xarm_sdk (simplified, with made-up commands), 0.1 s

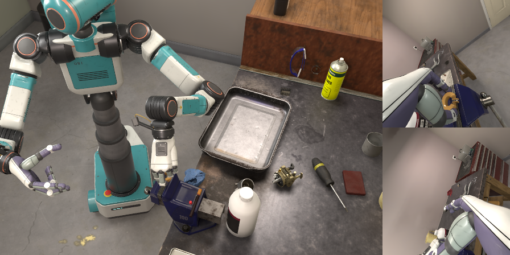R 617 -60 333, -8 99 14, 95 12 -30, 93, tips 15 -10 122, 24 103 119, 6 105 123, -9 32 79, -18 32 71. L 587 207 175, 3 10 -99, -97 24 0, 35, tips 15 -16 122, 24 -65 123, 6 -68 122, -8 -28 64, -17 -31 56. Camera 1267 183 1174, -65 11 -75, 17 98 -1
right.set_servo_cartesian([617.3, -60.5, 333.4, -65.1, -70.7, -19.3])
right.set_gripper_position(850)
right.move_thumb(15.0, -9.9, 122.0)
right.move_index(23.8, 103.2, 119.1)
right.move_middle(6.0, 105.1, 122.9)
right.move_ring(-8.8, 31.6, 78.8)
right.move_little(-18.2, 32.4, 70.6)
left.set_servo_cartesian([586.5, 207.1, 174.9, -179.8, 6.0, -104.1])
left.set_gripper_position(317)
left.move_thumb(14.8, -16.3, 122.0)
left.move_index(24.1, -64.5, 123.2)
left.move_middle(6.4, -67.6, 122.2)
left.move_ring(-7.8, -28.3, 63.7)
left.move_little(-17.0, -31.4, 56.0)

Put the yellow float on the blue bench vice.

right.set_servo_cartesian([616.8, -59.6, 334.0, -65.0, -70.8, -19.3])
right.move_thumb(14.8, -9.7, 122.0)
right.move_index(23.3, 103.4, 119.1)
right.move_middle(5.9, 105.1, 122.9)
right.move_ring(-8.8, 31.4, 78.2)
right.move_little(-17.7, 32.7, 70.4)
left.set_servo_cartesian([586.2, 207.9, 172.3, -179.8, 5.0, -104.1])
left.set_gripper_position(175)
left.move_thumb(15.9, -30.5, 119.1)
left.move_index(23.0, -57.5, 121.2)
left.move_middle(6.2, -62.6, 120.4)
left.move_ring(-8.1, -28.4, 63.1)
left.move_little(-16.5, -31.5, 56.7)
